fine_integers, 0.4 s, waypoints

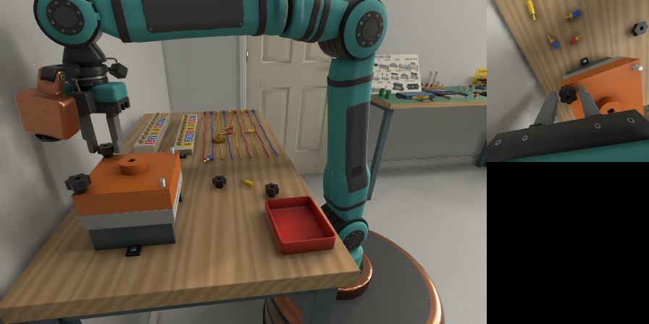R 618 296 144, 0 0 -100, -99 -13 0, 40. Camera 273 731 349, 14 -88 -45, -99 -15 -1
61811,29595,14441,-23571,20757,32,3982

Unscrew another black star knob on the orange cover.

61836,29637,14503,-29396,11145,43,0
